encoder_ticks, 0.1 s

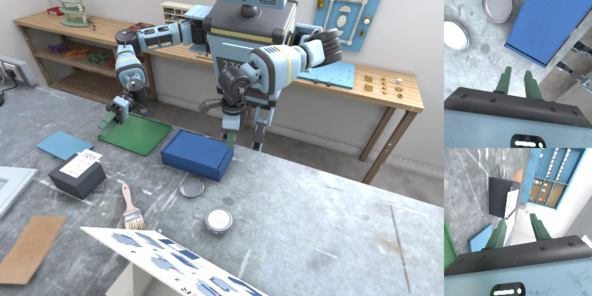R joints 105 55 -100 100 -1 -46 -19, 691 -314 126, 97 -2 -24, 23 42 88, 50. L joints 136 17 -119 69 120 -80 -30, 591 135 162, 0 0 -100, -96 -29 0, 28. Torso joints 449. Base. Camera 1161 338 698, -67 -28 -69, -40 92 2
3241,2669,914,3189,2042,1520,1833,50,3600,2244,689,2838,3416,1138,1708,28,449,0,0,2048

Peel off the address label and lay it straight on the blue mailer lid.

3195,2657,948,3159,1983,1532,1913,42,3599,2243,689,2836,3416,1137,1707,28,449,0,0,2048
